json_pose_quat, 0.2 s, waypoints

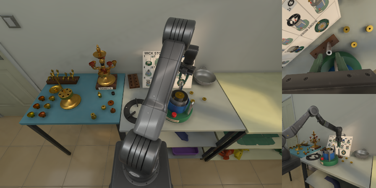R 629 -312 938, 0 0 -100, -58 -82 0, 36. Base. Head 0 48. Camera -89 -2 1575, 67 0 -75, 0 -100 0
{"arm": {"position": [0.629, -0.312, 0.938], "rotation": [0.000, -0.953, 0.304, 0.000], "gripper": 0.036}, "base": [0.000, 0.000, 0.000], "head": [0.001, 0.839]}

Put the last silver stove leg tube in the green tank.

{"arm": {"position": [0.629, -0.312, 0.918]}}
